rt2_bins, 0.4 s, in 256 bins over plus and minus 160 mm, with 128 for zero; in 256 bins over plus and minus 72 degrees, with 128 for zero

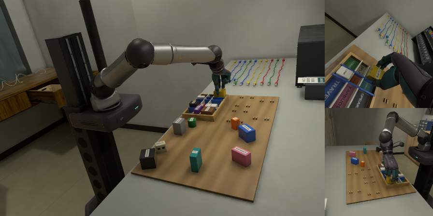R 502 328 853, -2 -1 -100, -2 100 -1, 35, tips 15 23 126, 22 73 126, 4 73 127, -10 40 66, -21 39 60. Base. Camera 861 -785 1300, -49 77 -40, 87 47 -17

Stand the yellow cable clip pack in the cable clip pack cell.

0 128 127 120 128 128 128 203 128 128 128 128 128 128 128 128 128 128 128 128 128 128 128 128 128 128
